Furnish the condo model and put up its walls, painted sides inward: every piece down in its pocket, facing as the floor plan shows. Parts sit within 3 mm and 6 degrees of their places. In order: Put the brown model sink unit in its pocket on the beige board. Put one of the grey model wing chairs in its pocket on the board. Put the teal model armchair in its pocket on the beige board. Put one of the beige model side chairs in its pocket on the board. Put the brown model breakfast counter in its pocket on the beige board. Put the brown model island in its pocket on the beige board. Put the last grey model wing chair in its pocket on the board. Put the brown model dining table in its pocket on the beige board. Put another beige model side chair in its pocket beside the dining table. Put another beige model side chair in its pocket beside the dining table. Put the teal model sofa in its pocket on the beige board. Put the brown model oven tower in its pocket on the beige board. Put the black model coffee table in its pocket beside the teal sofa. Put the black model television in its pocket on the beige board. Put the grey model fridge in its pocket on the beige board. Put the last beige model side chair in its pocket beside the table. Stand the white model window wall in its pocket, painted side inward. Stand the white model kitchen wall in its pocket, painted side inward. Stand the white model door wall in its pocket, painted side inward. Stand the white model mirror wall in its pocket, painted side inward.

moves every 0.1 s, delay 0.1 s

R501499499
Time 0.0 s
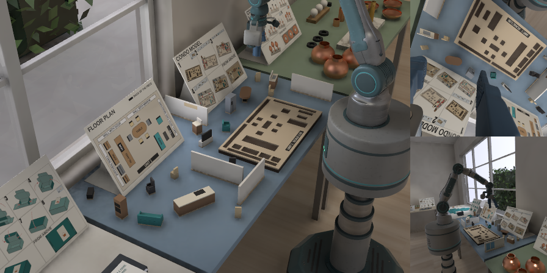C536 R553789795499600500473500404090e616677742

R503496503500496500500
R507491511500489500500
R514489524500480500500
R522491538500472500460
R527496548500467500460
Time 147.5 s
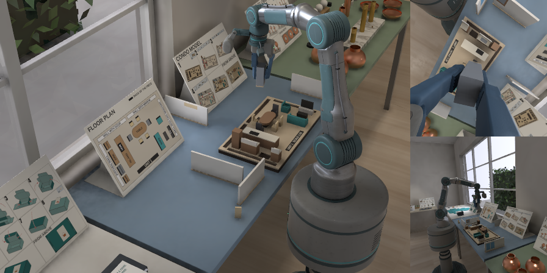C536 R550790747500600496406501534029e598702671

R512530464499547498500
R511535466499547497500
R511542469499547497500
R510548472500547497500
R509555476500547497500
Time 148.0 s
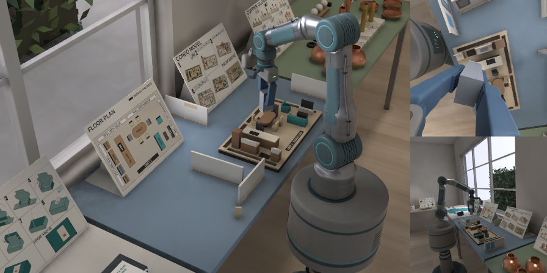C536 R556808730500600494466505594029e602700663

R507560479500544497500
R505563485499539498500
R503561490500533498500
R502550495500523499500
R501535497501513500500
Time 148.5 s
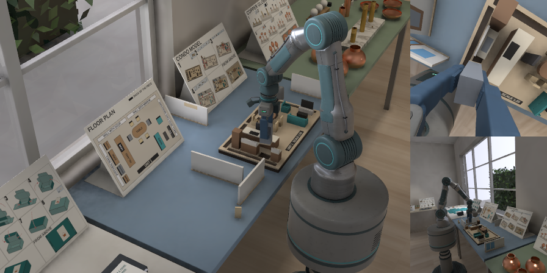C536 R559841721501600493541506591029e593704675

R501517498501506500500
R501505499
R501499499
hold
hold
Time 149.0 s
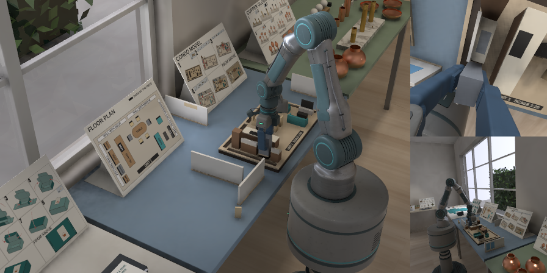C536 R560851720500600493552506586029e589707682

hold
R500502500
R501505500
R501506500
R501504499
R500502499
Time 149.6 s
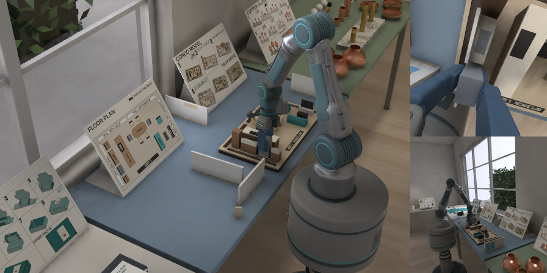C536 R560853720500600493551506586029e588708683

R500500500
R500500502
R499500503
R499500501502500501500
R500500500504499501500
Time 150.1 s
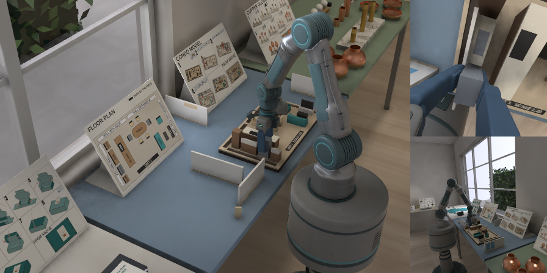C536 R560854721500600493552506585029e587709685

R500501499506499501500
R500502498505500500500
R500501498504500500500
hold
hold
